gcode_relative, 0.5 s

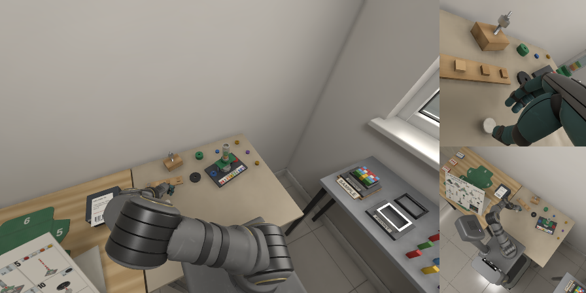R 423 193 53, 4 -1 -100, 57 -82 3, 31, tips 13 17 105, 18 60 105, 3 61 105. Base. Camera 12 128 749, 62 -27 -74, -40 -92 0

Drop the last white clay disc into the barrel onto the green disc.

G91 G1 X-0.4 Y0.8 Z-24.2 A0.0 B0.0 C0.0 S31.1
